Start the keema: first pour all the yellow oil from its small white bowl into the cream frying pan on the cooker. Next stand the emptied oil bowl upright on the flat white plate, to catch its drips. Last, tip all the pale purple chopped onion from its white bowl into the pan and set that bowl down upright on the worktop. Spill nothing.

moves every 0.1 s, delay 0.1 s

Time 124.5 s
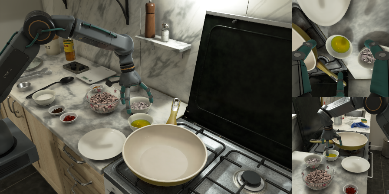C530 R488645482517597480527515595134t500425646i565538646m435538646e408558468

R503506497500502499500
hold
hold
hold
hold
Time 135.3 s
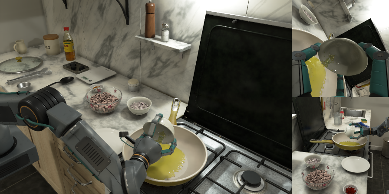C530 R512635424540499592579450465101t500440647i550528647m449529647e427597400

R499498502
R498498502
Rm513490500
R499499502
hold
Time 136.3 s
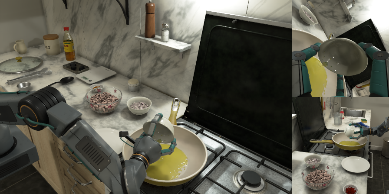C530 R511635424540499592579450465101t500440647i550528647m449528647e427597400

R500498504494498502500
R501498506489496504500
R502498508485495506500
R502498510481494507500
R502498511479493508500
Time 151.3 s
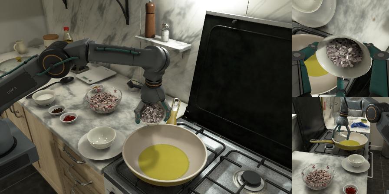C530 R505637451497597523580489559105t500436646i552531647m451528646e429578441

R503500483
hold
hold
hold
hold
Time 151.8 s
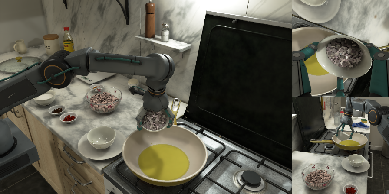C530 R507637444497596527580486558105t500436646i552531647m451528646e431582435

hold
hold
R498498501
hold
hold
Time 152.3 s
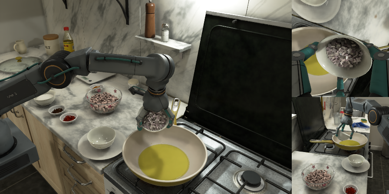C530 R507638444497596527580486558105t500436646i552531647m451528646e431582435

hold
R499498501
hold
hold
R500498499504501500500
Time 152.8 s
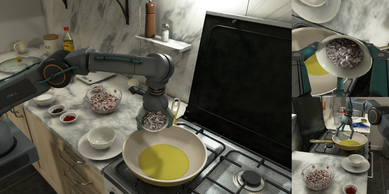C530 R507637444497596527580486558105t500436646i552531647m451528646e431582436

R501498498507502500500
R502498497512503501500
R503498496516504501500
R503498495521505501500
R503498494523505501500
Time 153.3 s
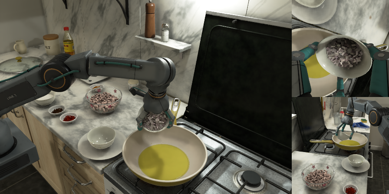C530 R508637444497593536582482554105t500436646i552531647m451528646e432585432

R503498492525506501500
R502498491526506501500
R502498491526506501500
R501499490526506500500
R500499490526507500500
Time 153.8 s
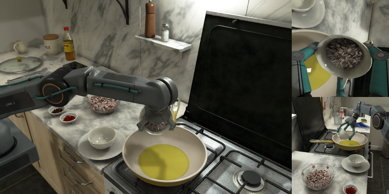C530 R509637442500575567586467538105t500436646i552531647m451528646e434594420

R499499489526507500500
R499498489526507499500
R499498488526507498500
R499497488526507497500
R498497487525508497500
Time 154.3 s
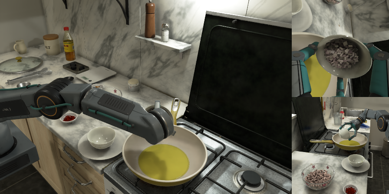C530 R510636438507548588588456517105t500436646i551531647m451528646e432598411

R498495487525508496500
R498494487525508495500
R499493487525508494500
R499491487524508494500
R498488487524509493500
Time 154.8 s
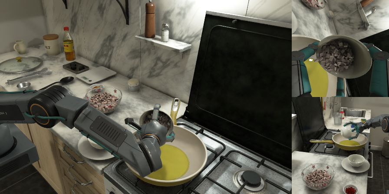C530 R510634434517519597587450494105t500436646i551531647m451528646e430599405

R497485487524509493500
R497483488523508492500
R497482489521508492500
R497483491518506493500
R497485493514505494500
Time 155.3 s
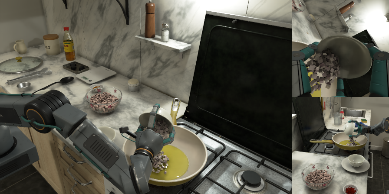C530 R510627428529484594579448467105t500436646i551531647m451528646e429601401

R498490496509503496500
R499494498505502498500
R499497500
hold
hold
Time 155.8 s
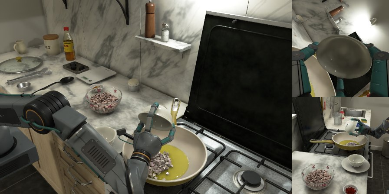C530 R509624426532473591575449459105t500436646i551531647m451528646e429601401

hold
hold
hold
hold
R500501503497499501500
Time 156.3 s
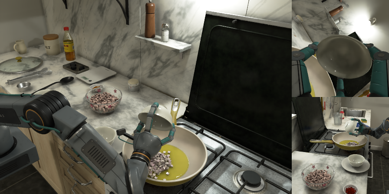C530 R509624426532473591575449459105t500436646i551531647m451528646e429601401

R500505504493498502500
R501510507489496504500
R501513509485494506500
R501515511481493507500
R501515512478492508500
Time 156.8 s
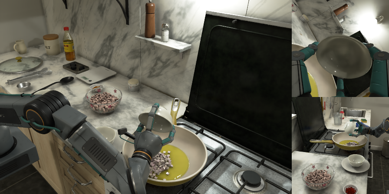C530 R509627428530483594578448466105t500436646i551531647m451528646e429601401

R501513513476492508500
R501511514476492507500
R500508514475492506500
R500506514475492506500
R499502512475493506500
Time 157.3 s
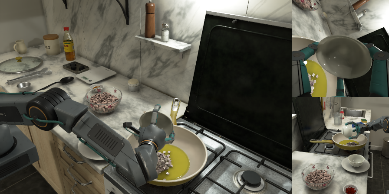C530 R510634434518518597586450493105t500436646i551531647m451528646e430599406

R499499509474495506500
R498496507474497506500
R498493506474499505500
R497492506474501505500
R497491508473501505500
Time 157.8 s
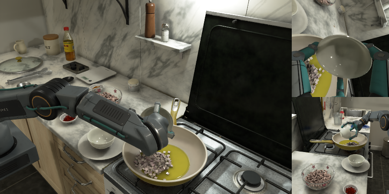C530 R509635436510547587590458512105t500436646i551531647m451528646e430594411

R496492509473502505500
R495493512473502505500
R494493514474503505500
R493493516474503506500
R493494518474503506500
